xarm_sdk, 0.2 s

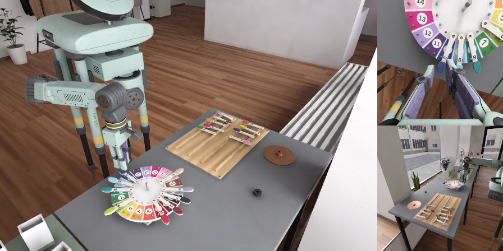R 552 -236 94, 0 -1 -100, 43 -90 0, 23. Base. Camera 1204 -535 690, -61 57 -55, 68 73 -1
arm.set_servo_cartesian([552.4, -235.8, 94.4, 179.7, 0.2, 25.8])
arm.set_gripper_position(162)
base.move(0.0, 0.0, 0.0)

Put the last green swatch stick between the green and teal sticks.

arm.set_servo_cartesian([545.0, -172.4, 94.1, 179.8, 0.1, 23.5])
base.move(-0.1, 0.0, 0.0)
